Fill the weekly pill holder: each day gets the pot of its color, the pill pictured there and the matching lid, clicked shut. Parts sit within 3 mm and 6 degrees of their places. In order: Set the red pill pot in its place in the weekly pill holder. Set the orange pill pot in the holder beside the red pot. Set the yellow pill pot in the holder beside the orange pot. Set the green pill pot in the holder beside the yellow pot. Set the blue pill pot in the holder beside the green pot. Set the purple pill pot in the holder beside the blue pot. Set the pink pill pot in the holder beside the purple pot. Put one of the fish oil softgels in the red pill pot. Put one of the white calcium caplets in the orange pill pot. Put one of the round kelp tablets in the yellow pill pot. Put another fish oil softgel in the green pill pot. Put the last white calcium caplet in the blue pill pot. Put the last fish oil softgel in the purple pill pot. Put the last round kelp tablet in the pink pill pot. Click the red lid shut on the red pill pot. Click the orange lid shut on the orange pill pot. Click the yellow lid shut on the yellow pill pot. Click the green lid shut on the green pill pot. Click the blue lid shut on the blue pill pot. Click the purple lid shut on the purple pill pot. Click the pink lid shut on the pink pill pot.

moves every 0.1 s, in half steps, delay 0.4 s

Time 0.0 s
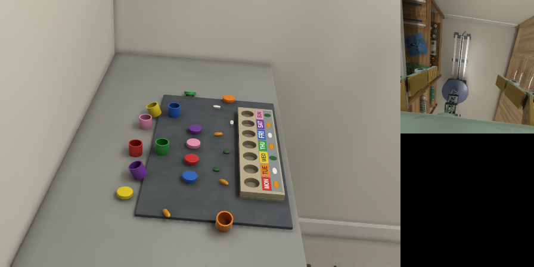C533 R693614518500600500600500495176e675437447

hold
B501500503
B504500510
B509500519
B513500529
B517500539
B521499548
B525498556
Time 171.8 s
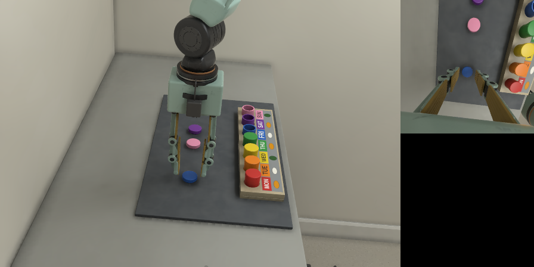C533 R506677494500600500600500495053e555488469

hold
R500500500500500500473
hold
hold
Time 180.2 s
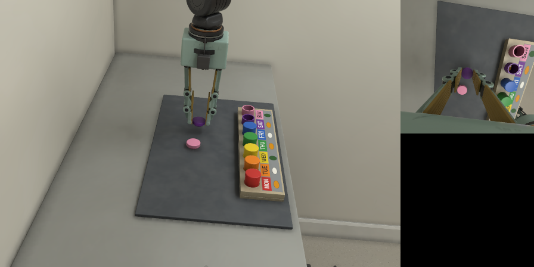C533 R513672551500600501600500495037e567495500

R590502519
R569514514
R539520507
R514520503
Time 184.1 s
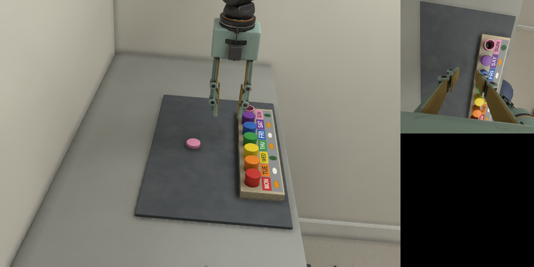C533 R530664546501600501600499495053e577485495

R463538475
R486530490
R500518500
R501512502
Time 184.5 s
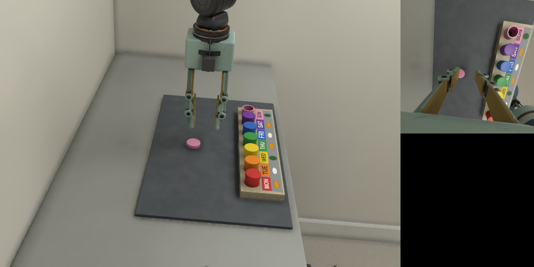C533 R513669534501600501600499495053e566489490

hold
hold
R502500499
hold
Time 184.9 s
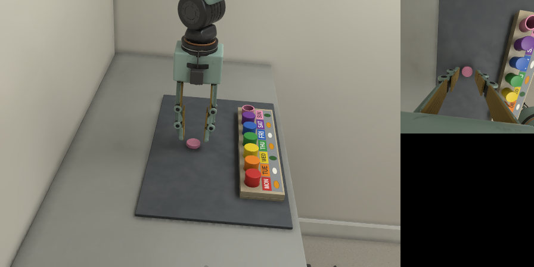C533 R508675531501600500600499495053e560494490

R500502500
R500510500
R500518500
R500520500
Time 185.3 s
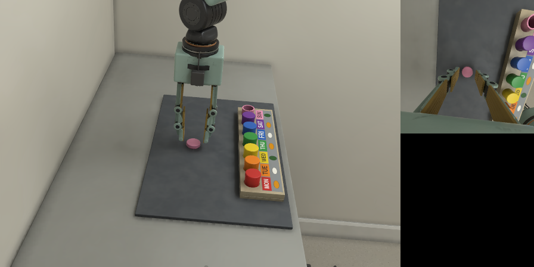C533 R508676531500600500600500495053e560494491

R500514500
R500508500
hold
hold
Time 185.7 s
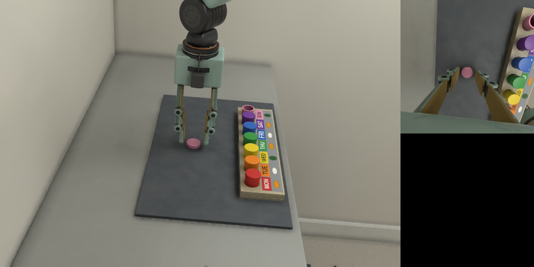C533 R508678531500600500600500495053e559495491

R500500500500500500473
hold
hold
hold
hold
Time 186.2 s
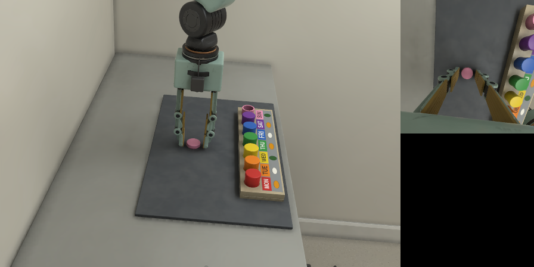C533 R508680531500600500600500495053e559496492

hold
R500498500
R500484500
R506466504
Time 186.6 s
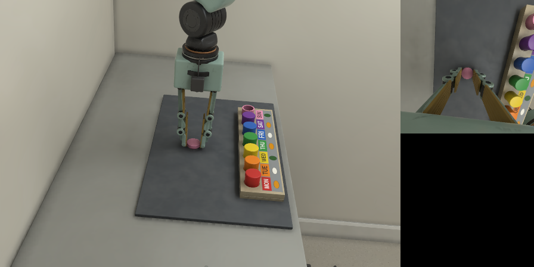C533 R508680531500600500600500495037e558496492

R523450522
R540448541
R554456555
R560468561
R563478562
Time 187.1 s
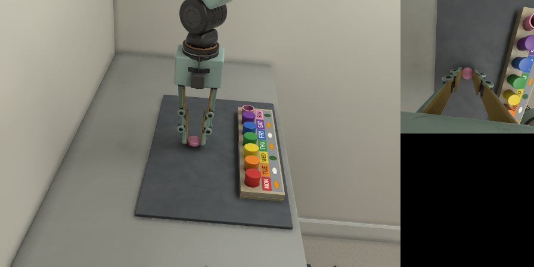C533 R508677531500600500600500495037e560494491

R563482562
R564486564501500497500
R564490564
R564494564
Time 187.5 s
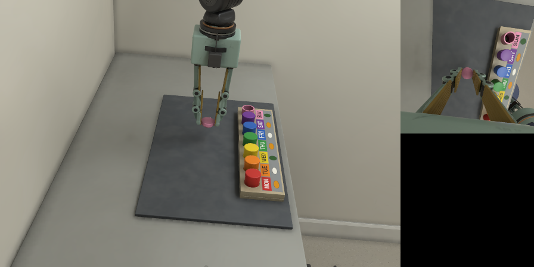C533 R519667542499600499600501495037e572488494

R564498564
R563508562
R557516558
R538520540
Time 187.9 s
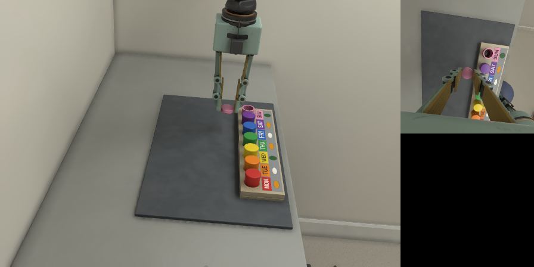C533 R533664556499600499600501495037e581487501

R517520517
R503518503
R499512498
hold
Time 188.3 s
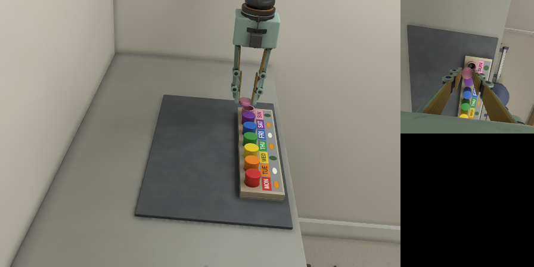C533 R546665569499600499600501495037e589488509

hold
hold
R500502500
R500506500
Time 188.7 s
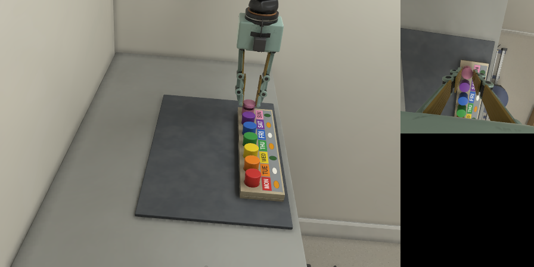C533 R548668571500600499600500495037e589490512

R500508500
R500508500
R500510500
R498514501
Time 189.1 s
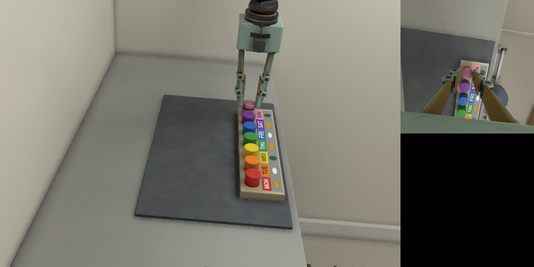C533 R548669571500600500600500495037e588490512

R498518501
R498522501
R500522500
R500522500
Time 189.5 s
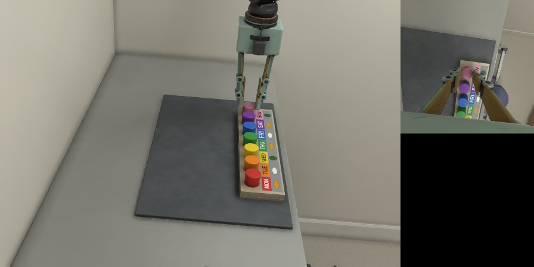C533 R548671571500600500600500495037e588491513

hold
hold
R500512500500500500505
R500504500500500500513
R500502500
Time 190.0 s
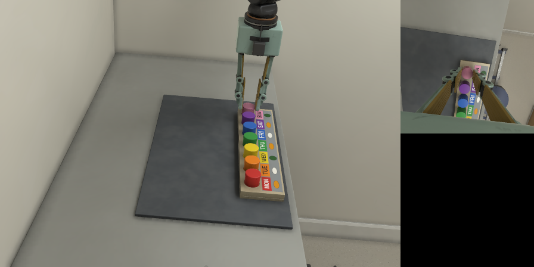C533 R548671571500600500600500495037e587492513

hold
hold
R500496500
R500482500
R500464500500500500520
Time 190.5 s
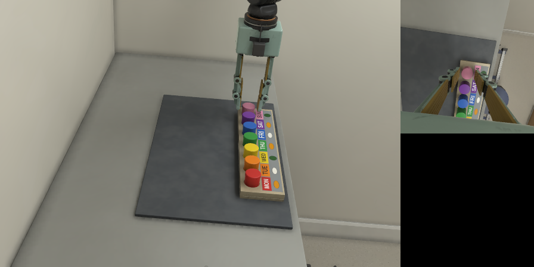C533 R548672571500600500600500495050e587492513

R496440495
R494422489
R489418481
R483424470
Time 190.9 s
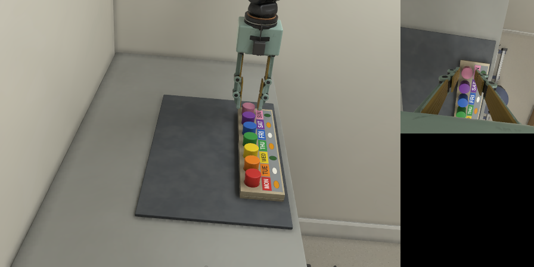C533 R548670571500600500600500495050e588491513

R474432458
R472440451
R477462459
R484482474
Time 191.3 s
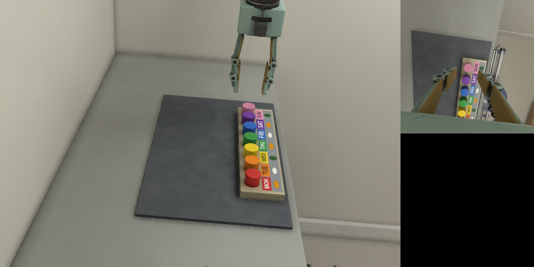C533 R547655569499600500600501495070e593483504

R491494488
hold
hold
hold
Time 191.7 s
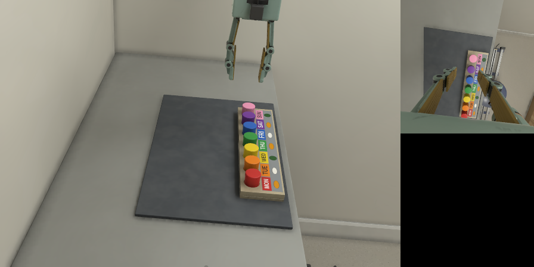C533 R542643561500600501600500495070e594476492

hold
hold
hold
hold
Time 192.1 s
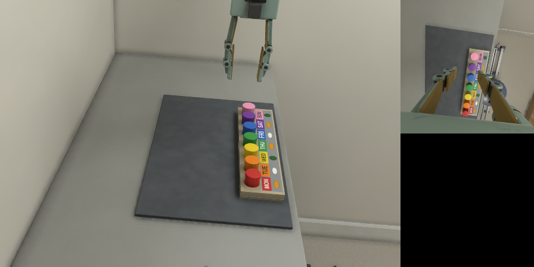C533 R540641559500600500600500495070e594475491

hold
hold
hold
hold
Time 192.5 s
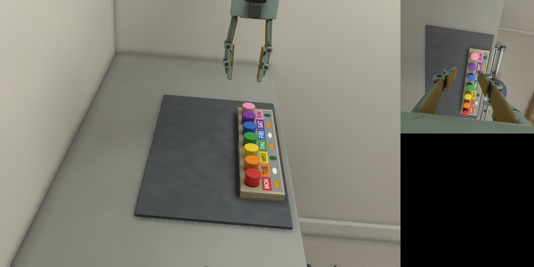C533 R540641559500600500600500495070e594476492

hold
hold
hold
hold
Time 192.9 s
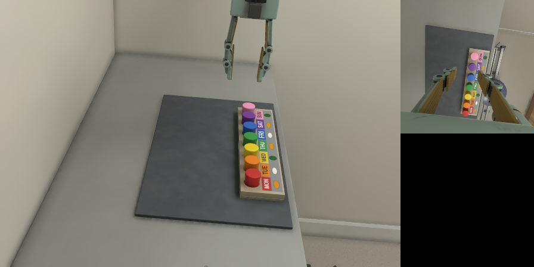C533 R540641559500600500600500495070e594476492

done
